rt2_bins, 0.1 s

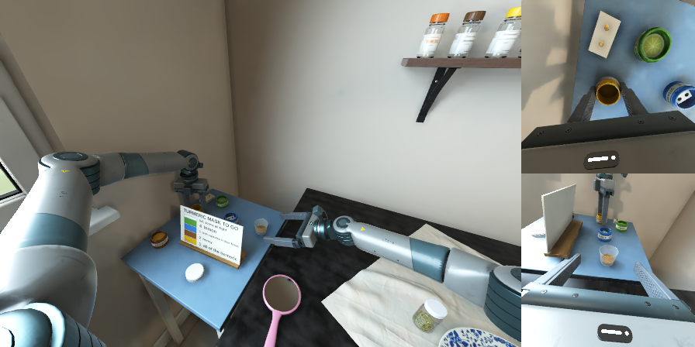R 639 255 57, 1 91 -41, 100 -1 0, 128. L 590 622 21, 0 0 -100, 39 -92 0, 57. Base. Camera 135 46 618, 76 41 -51, 48 -88 0

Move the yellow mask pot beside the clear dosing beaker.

0 128 128 128 128 128 128 0 129 127 139 128 128 128 162 128 128 128
